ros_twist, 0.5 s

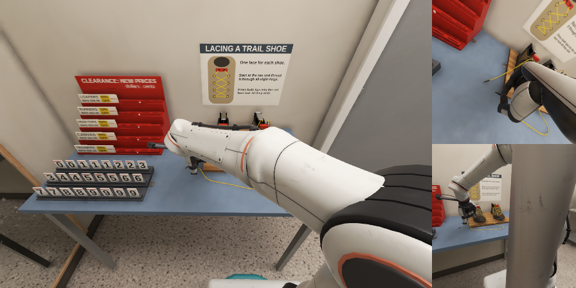R 519 245 57, -1 0 -100, 99 -17 -1, 0, tips 25 57 155, 27 75 157, 9 64 89, -14 59 80, -31 59 72. Base. Camera 27 159 587, 78 1 -63, 2 -100 0

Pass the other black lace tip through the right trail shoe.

twist: {linear: {x: 0.027, y: -0.130, z: 0.101}, angular: {x: -0.02, y: -0.12, z: 0.03}}
gripper: {position: 0.000}
thumb: {thumb_x: 0.000, thumb_y: 0.000, thumb_z: 0.000}
index: {index_x: 0.000, index_y: 0.000, index_z: 0.000}
middle: {middle_x: 0.000, middle_y: 0.000, middle_z: 0.000}
ring: {ring_x: 0.000, ring_y: 0.003, ring_z: -0.002}
little: {little_x: 0.000, little_y: 0.000, little_z: 0.000}
cmd_vel: {linear: {x: 0.000, y: 0.000}, angular: {z: 0.000}}
